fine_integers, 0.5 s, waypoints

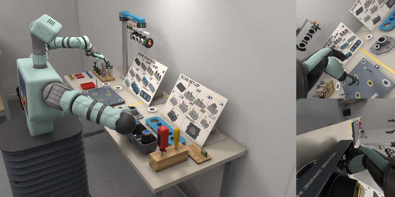R 443 -125 869, 58 -2 -82, 2 100 -1, 0, tips 13 33 104, 13 50 105, 5 38 53. L 442 298 1081, 0 0 -100, -100 9 0, 71, tips 13 3 105, 18 -81 106, 3 -82 105. Base. Camera -169 -1354 1746, 45 77 -46, 86 -50 1
44328,-12518,86875,194,25280,-151,0,1267,3256,10413,1322,4989,10521,541,3782,5342,44210,29838,108095,21216,-23165,33,7128,1268,250,10476,1764,-8108,10565,328,-8168,10526,0,0,0

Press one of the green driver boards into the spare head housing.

44365,-12563,86019,194,25293,-172,0,1994,7123,7764,2222,1089,7721,541,3782,5242,44215,29829,108086,21215,-23164,28,7130,1241,318,10436,1760,-8091,10557,326,-8210,10513,-14,-19,-1
